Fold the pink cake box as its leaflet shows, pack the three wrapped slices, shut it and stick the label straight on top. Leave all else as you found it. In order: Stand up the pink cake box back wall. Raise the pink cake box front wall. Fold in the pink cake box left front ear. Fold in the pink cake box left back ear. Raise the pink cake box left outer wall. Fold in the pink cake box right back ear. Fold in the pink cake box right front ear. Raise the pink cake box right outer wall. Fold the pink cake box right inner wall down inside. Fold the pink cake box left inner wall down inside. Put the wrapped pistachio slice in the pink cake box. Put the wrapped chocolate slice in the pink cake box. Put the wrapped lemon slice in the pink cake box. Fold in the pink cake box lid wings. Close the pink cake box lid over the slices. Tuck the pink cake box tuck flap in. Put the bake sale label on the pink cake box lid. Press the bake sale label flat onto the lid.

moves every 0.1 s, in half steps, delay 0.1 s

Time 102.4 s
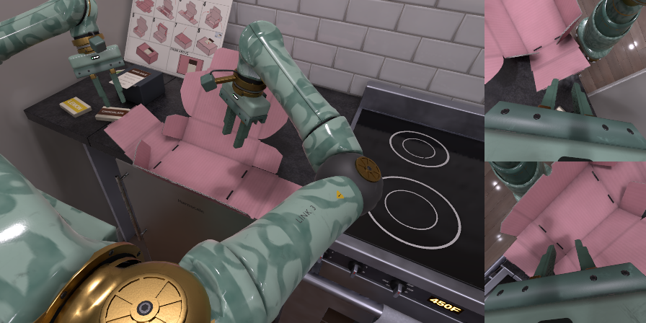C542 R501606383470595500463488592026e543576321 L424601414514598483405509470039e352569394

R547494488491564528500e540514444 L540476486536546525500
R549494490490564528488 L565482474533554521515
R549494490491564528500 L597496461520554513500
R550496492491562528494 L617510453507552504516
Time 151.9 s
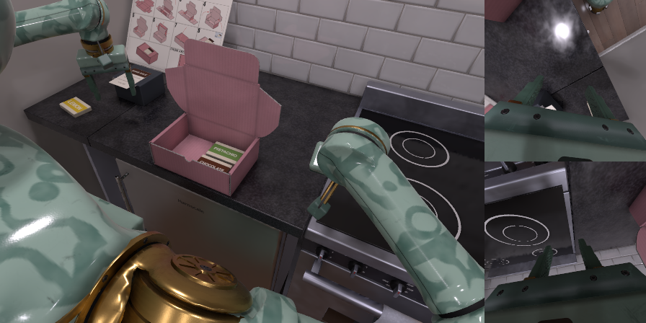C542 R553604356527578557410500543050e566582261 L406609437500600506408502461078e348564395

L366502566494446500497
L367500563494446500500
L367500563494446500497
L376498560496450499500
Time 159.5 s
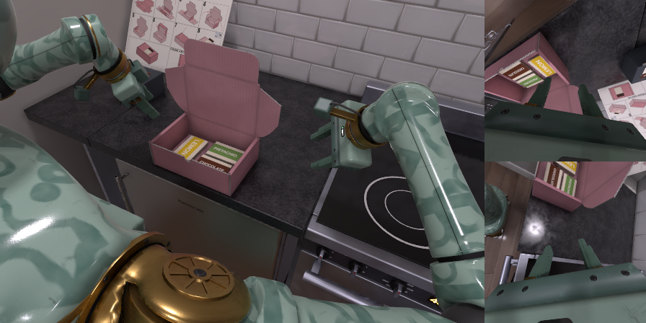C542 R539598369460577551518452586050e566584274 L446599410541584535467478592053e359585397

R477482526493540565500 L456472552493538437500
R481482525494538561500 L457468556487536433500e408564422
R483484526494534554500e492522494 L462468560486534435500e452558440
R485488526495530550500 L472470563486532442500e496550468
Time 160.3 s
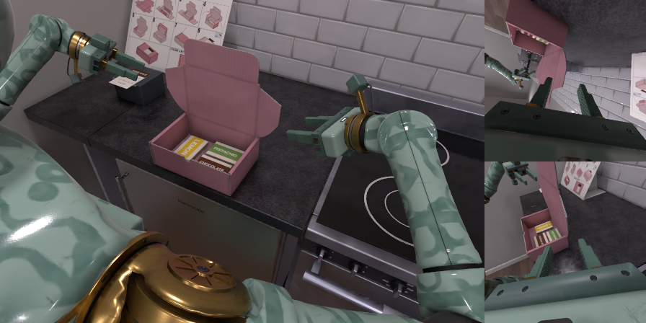C542 R532592383435541564571502571050e564592277 L440590439592538489510504599050e353602388

R488496556497470518500 L575504558499522498500
R491498551498462507500 L582504533500522500500
R493498530500472500500 L557500514501514502500
hold
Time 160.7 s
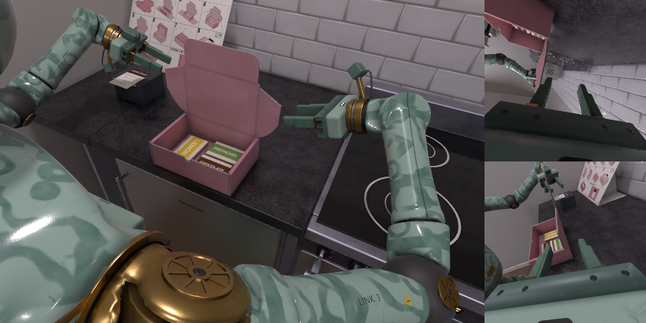C542 R530593392421538549555507583050e559593297 L453591446590538477523504597050e373594397

L503496495
L501496496500500500500
L502500499
R501500502
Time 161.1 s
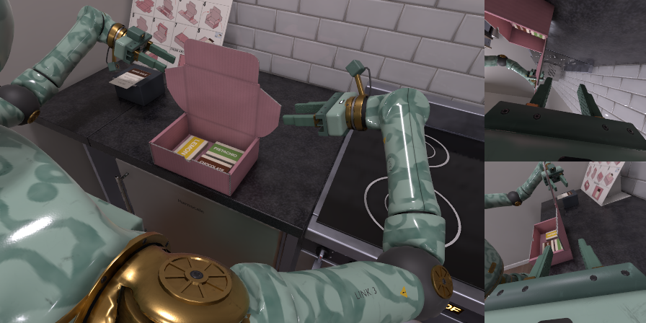C542 R530592392421538549555506583050e559593297 L453591446590538477523504597050e374594397

hold
hold
R499498496
L499498498
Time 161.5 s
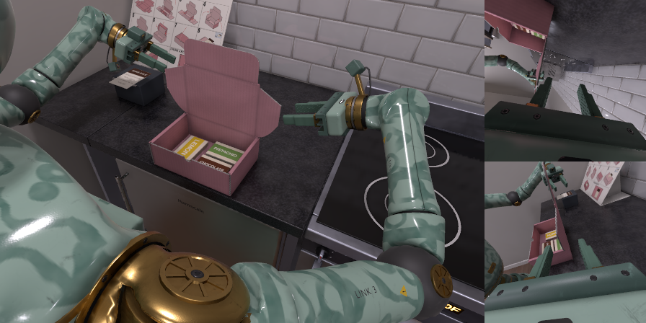C542 R530592391421538549555506583050e560593297 L454591446590538477523504597050e374594397

hold
R499498498
hold
R499498498
R478498509500496500500
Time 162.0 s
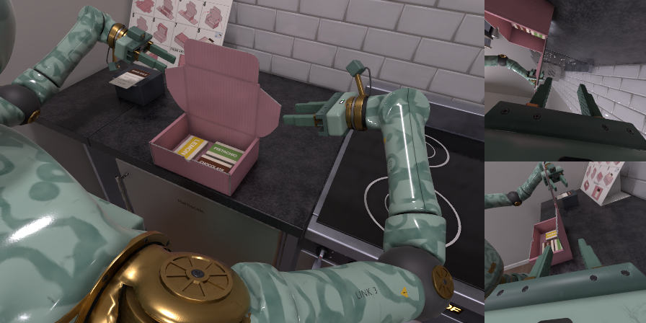C542 R530592391421538549555506583050e560593297 L453591445590538477523504597050e374594397

R443498531500490500500
R418498547500488500496
R411498549500488500500
R425498541500490500494
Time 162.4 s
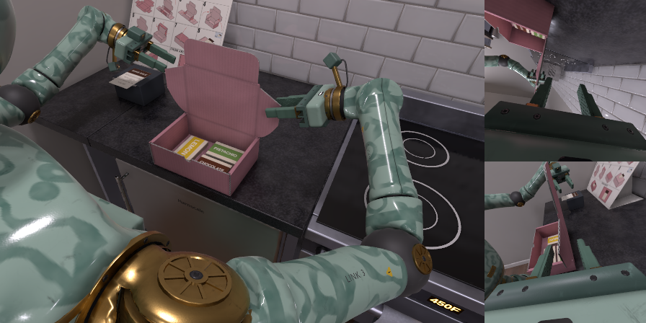C542 R515592400418538542548507587046e555593308 L453591446590538477523504597050e373594397

R448498529
R474500517502500499494
R489498506
R497498499500500500494
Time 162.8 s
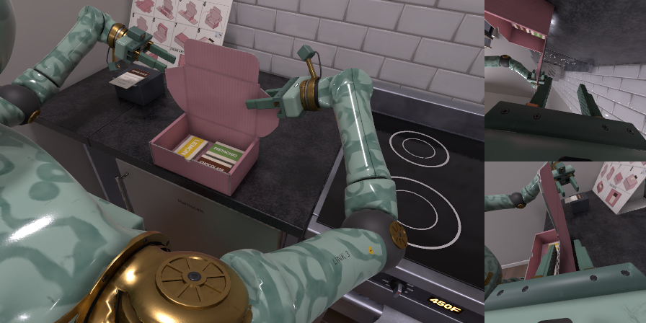C542 R508592404417538541546506589034e551593313 L453591445590538477523504597050e374594397

hold
R499500498500500500494
hold
R499498498500500500494
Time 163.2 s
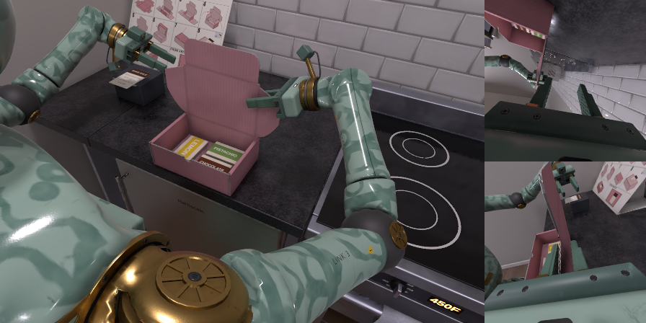C542 R508592404417538541546506589016e551593313 L453591445590538477523504597050e374594397

hold
R500498500500500500494
hold
R500500500500500500497
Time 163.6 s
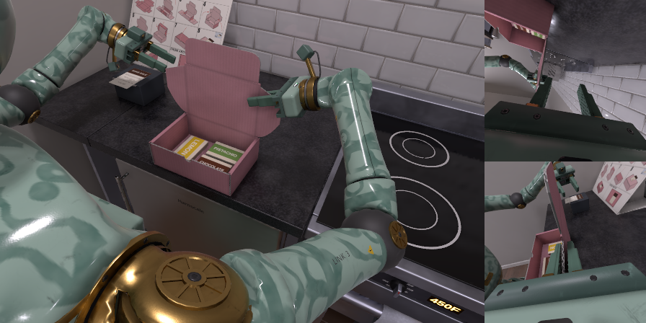C542 R508592404417538541546506589010e551593313 L453591445590538477523504597050e374594397

R499500498
R499500498500500500497
hold
hold
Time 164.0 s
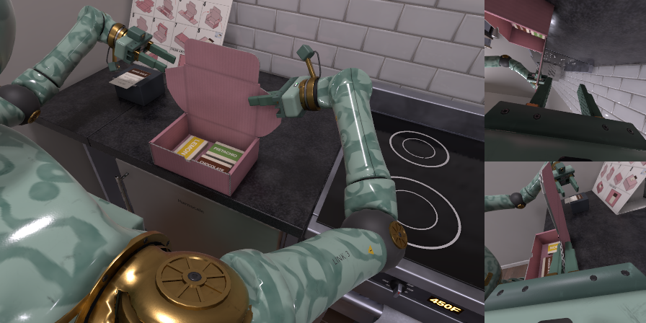C542 R508592404417538541546506588002e552593313 L453591445590538477523504597050e374594397

hold
L510500493
R499500498500500500504 L529498480
L531498465498506501500
L508498453498514501500
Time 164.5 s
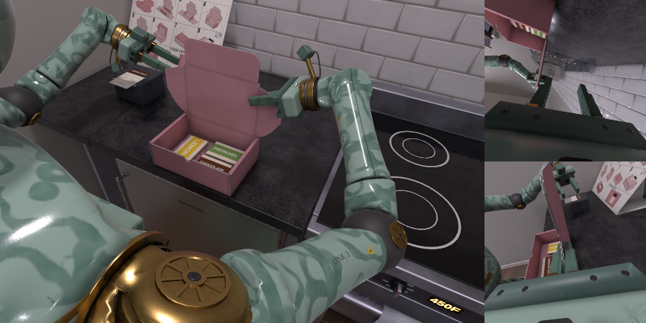C542 R508592404417538541546506588002e552593313 L458591442589538475525504597050e375595397

L493498446500520500500
L494496441500522500500
L507496441500520500500
L519496441500516500500
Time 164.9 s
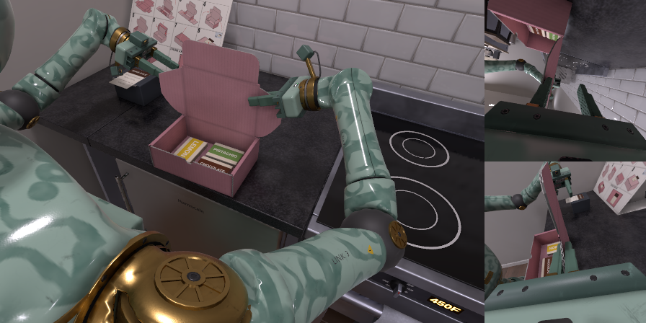C542 R508592404416538540545506589003e551593313 L457590430585538463538505592049e373597396

L532498448500514500500
L541498458500512500500
L548498466500508500500
L549498470
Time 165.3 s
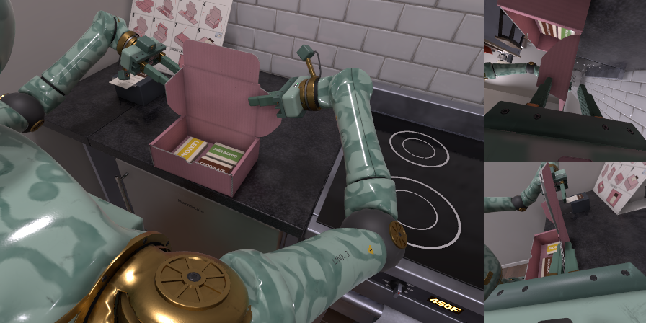C542 R508592404417538540546506589003e552593313 L465590422581538456546504589050e377598396

L540500481499500498494
L526500496
L515500508500500500494
L507498510
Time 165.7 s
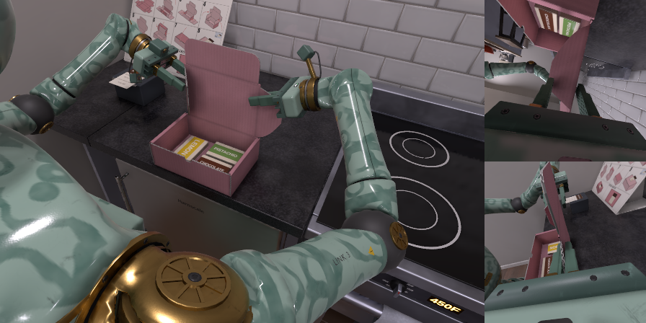C542 R508592404417538541547506588003e552593313 L471590420581538456546504588039e382599396

L505498509500500500494
L504500507
L502500506500498500494
hold
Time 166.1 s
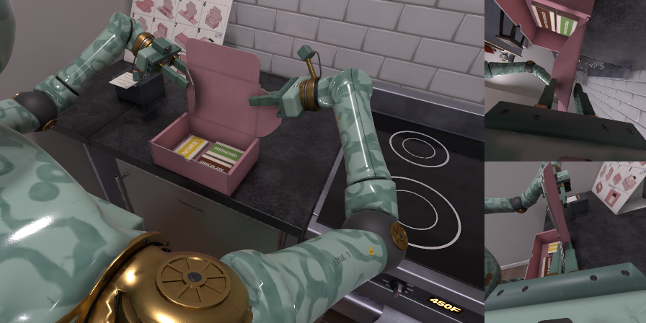C542 R508592404417538541547506588003e552593312 L472590421581538455546505588028e383597396

L498500501500500500494
L500500500500500500500
L500500500500500500494
hold
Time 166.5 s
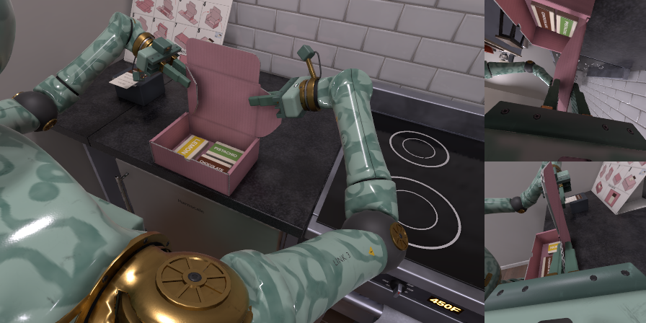C542 R508592404417538541547506588003e552593312 L472590421581538455546505588017e383597396

L500498500500500500494
hold
L499498498500498500496
hold
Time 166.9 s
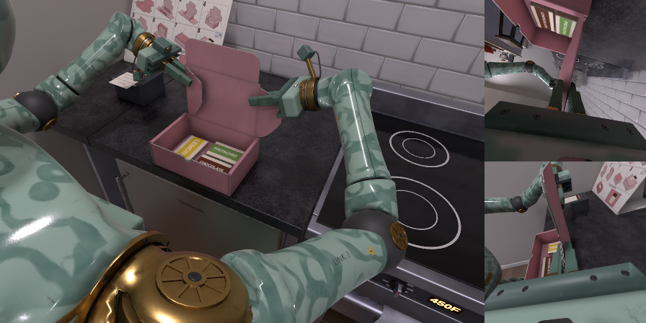C542 R508592404417538541546506589003e552593313 L472590422581538456546505589006e383597396

L499498498500500500497
hold
hold
L500498500500498500504
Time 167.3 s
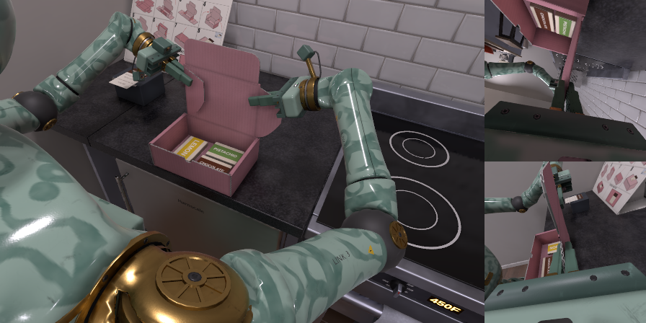C542 R508592404417538541546506589003e552593313 L472590421581538456546504588005e383597396

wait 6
L501500502
hold
hold
hold
R503498497500500500531
R512496490500500500538
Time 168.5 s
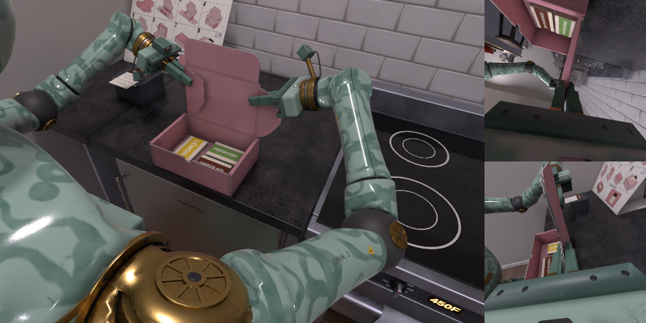C542 R508592404417538541546506589005e552593313 L472590422581538455547504588005e383597396

R546496473500504500500
R581496458500510500512e529502447 L499498498500500500500
R598496450500514500500e533502437
R596498459500516500500
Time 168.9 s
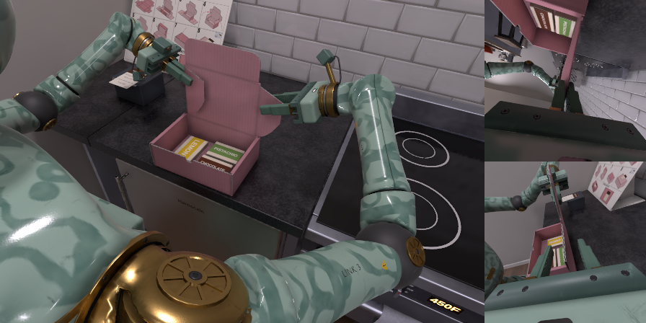C542 R522592396420538546552506585048e557593303 L472590422581538456546504589005e383597396

R578498502500520500500
R554498544500524500500
R508496558500520500500 L500500500
R473498546500512500500
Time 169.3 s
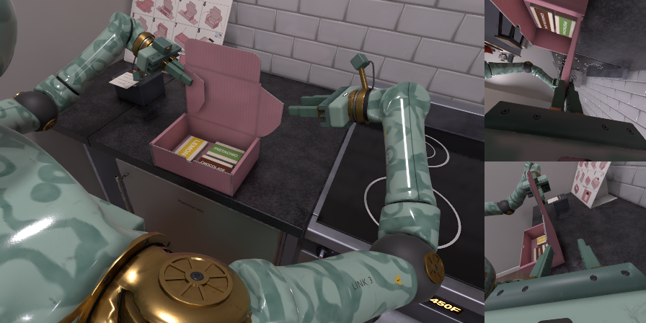C542 R534591402427538557564506577048e558592303 L472590422581538456546505589005e383598396

R458498507500496500500
R460496473500484500500
R458496461500480500500
R451496465500480500500
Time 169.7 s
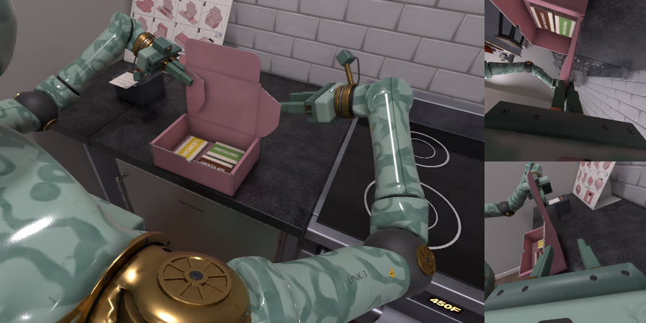C542 R525591399423538551558507581048e557593303 L472590422581538455547504588005e383597396

R444496476500482500500
R439496488500484500500
R440496502500486500500
R444496514500490500500
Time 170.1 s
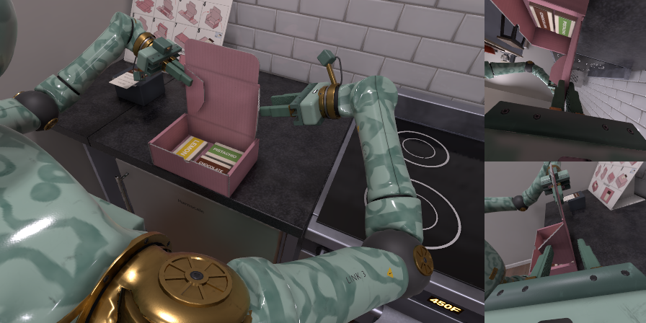C542 R514591397418538542548506588048e556593305 L472590421581538454548504588005e384597396

R448498521501494502500
R454500521501498502496
R473500519
R491498518500500500494
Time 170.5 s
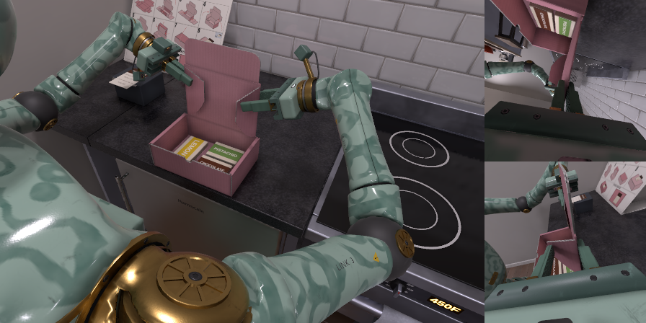C542 R505590401416538540546507589039e553594311 L472590422581538456546505588005e383597396

R500500515
R504500511500502500494
R504500507
R504500505500500500494
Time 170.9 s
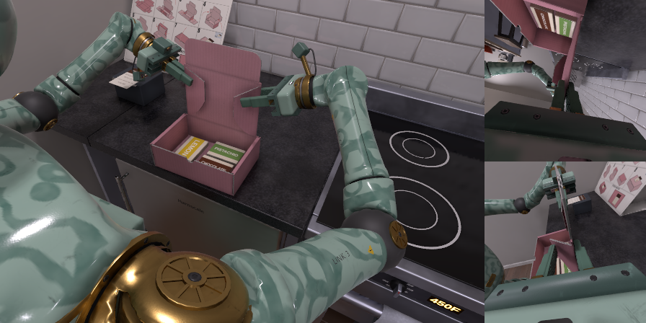C542 R505590403417538540546507589033e552593313 L472590422581538456546505589005e383598396

hold
R501498502500500500494
hold
R498498501502502499494
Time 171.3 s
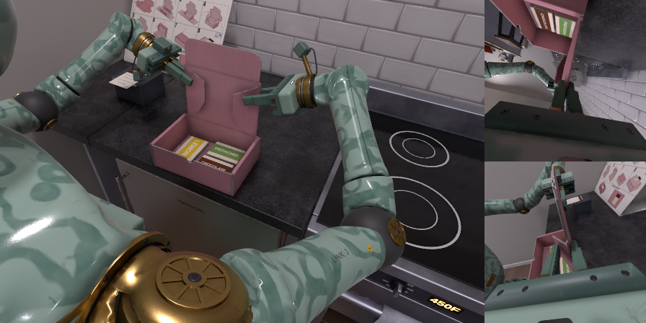C542 R506591404416538539545507589021e551593314 L472590422581538456546505589005e383598396

hold
R499500498500500500494
hold
R497498499500500500497
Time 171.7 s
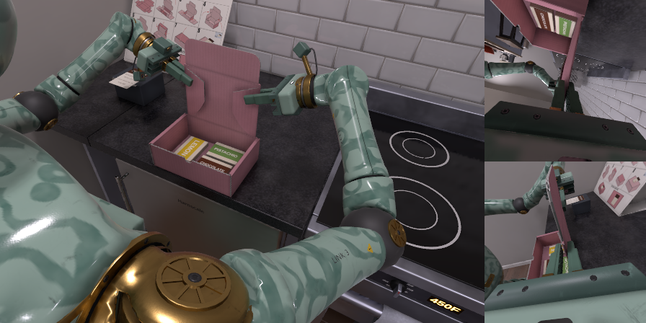C542 R506591404416538540545507589010e551593314 L472590422581538455547504588005e383597396

hold
R497498499500500500497
hold
hold
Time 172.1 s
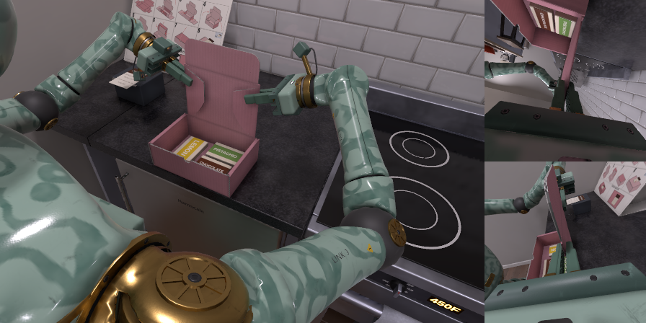C542 R506591404416538540545506589006e551593314 L472590422581538455547505588005e384597396

R497498499500502500504
hold
hold
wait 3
R494500489516502491506 L494500489516496491506
